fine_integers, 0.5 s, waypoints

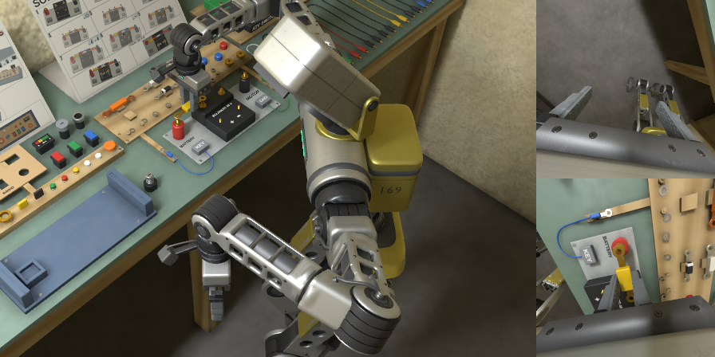R 362 -337 954, 0 0 -100, 70 -71 0, 21. L 293 312 1115, 0 0 -100, 0 -100 0, 110. Base. Camera 277 1031 2279, -6 -64 -76, -100 5 4
36238,-33672,95393,-29036,-11943,-61,2081,29255,31185,111511,31414,9,3,11000,0,0,0

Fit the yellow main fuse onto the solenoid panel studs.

36212,-33678,93170,-28996,-11966,-57,0,29234,31217,111524,31414,5,-1,11000,-52,4,-2
